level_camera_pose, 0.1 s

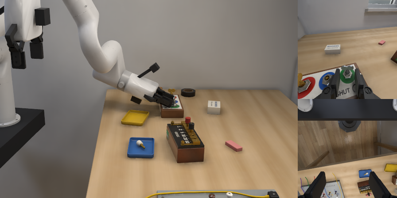R -283 222 900, 0 100 0, 15 0 99, 89. L 70 465 1306, 92 35 -20, -22 2 -98, 34. Camera 520, 1 34 94, 100 -2 0
R429556475500600500515500599089 L518616576592535480478502402034

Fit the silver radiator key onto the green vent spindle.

L518616576592534480478502402042
